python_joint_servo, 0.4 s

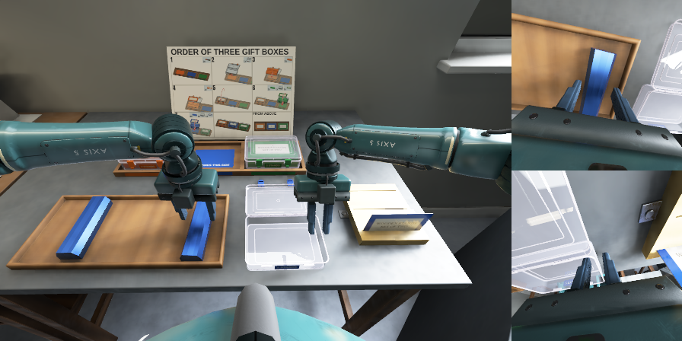R joints 84 31 -101 86 -72 93 -127, 404 -144 26, -47 -2 -88, 2 -100 1, 22. L joints 89 39 -99 109 -94 80 68, 422 130 54, 1 -2 -100, -5 -100 2, 56. Torso joints 323. Base. Head 0 43. Camera 112 0 476, 73 0 -68, 0 -100 0
right.servo_j([1.466, 0.538, -1.763, 1.502, -1.252, 1.618, -2.220])
right.gripper.move(0.022)
left.servo_j([1.553, 0.675, -1.730, 1.908, -1.644, 1.393, 1.190])
left.gripper.move(0.056)
torso.move(0.323)
base.move(0.000, 0.000, 0.000)
head.move(-0.001, 0.750)

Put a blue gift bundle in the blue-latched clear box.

left.servo_j([1.506, 0.665, -1.753, 1.877, -1.683, 1.357, 1.187])
